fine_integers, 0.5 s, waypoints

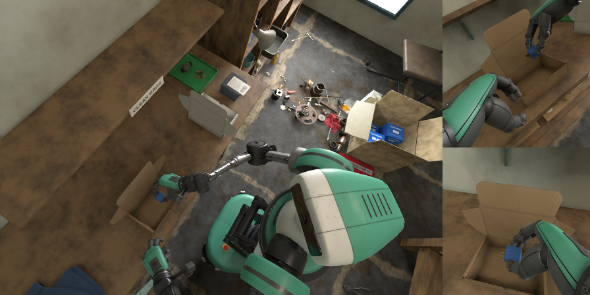R 503 156 982, 7 53 -84, 99 -13 1, 25, tips 15 26 124, 23 65 126, 7 67 125, -10 43 56, -22 42 51. L 382 303 962, 7 -30 -95, -95 26 -15, 32, tips 15 -23 124, 23 -70 126, 6 -70 125, -10 -40 66, -21 -39 59. Base. Camera 310 240 1965, 9 -38 -92, -85 -52 13
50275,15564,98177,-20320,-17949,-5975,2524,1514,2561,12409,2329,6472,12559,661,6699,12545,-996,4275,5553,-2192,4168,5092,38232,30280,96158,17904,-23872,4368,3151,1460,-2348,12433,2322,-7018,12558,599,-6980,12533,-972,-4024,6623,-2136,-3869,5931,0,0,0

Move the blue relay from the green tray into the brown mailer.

51950,23065,90604,-19190,-17721,-4898,1063,1649,4258,11974,2262,5525,12331,670,5927,12301,-1007,4298,5520,-2136,4125,5133,38247,30278,96159,17899,-23868,4375,3155,1475,-2347,12434,2317,-6983,12543,596,-6986,12530,-982,-4062,6554,-2113,-3861,5924,6,-16,0
